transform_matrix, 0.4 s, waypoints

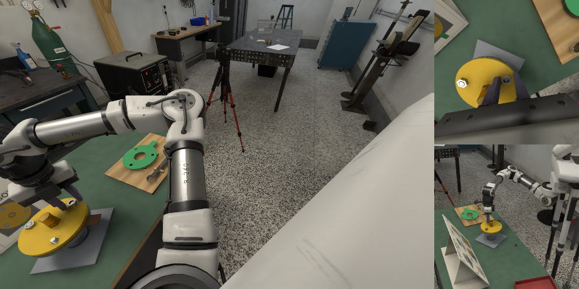R 671 158 135, 0 0 -100, 14 -99 0, 29. Base. Camera 237 -49 575, 59 -43 -68, -59 -81 0
matrix: 0.990 0.141 -0.005 0.671 0.141 -0.990 -0.001 0.158 -0.005 0.000 -1.000 0.135; gripper: 0.029
base: 0.000 0.000 0.000

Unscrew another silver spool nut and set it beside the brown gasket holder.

matrix: 0.683 -0.731 -0.002 0.671 -0.731 -0.683 0.000 0.158 -0.002 0.002 -1.000 0.136
